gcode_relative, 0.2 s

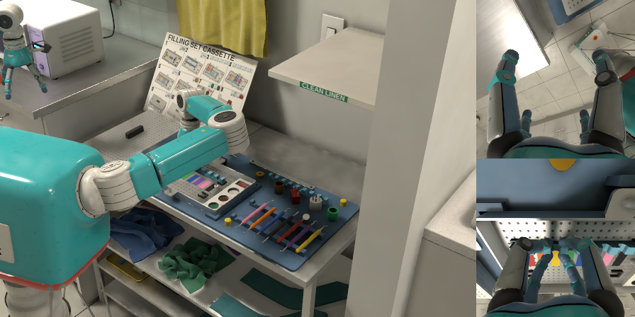R 512 -243 780, -10 3 -99, -89 -45 7, 17, tips 0 -15 122, 16 0 122, 0 15 122, -15 0 122. L 410 249 1010, 0 0 -100, 0 -100 0, 126, tips 0 73 123, 73 0 123, 0 -73 123, -73 0 123. Base. Camera -861 -921 1789, 78 29 -55, 35 -94 0

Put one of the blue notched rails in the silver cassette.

T1 G91 G1 X0.0 Y0.0 Z0.0 A0.0 B0.0 C0.0 S1.6
T1 M100 (thumb) 0.0 -1.4 1.4
T1 M100 (index) 1.5 0.0 2.0
T1 M100 (middle) -0.5 2.0 2.0
T1 M100 (ring) -2.5 0.5 1.2
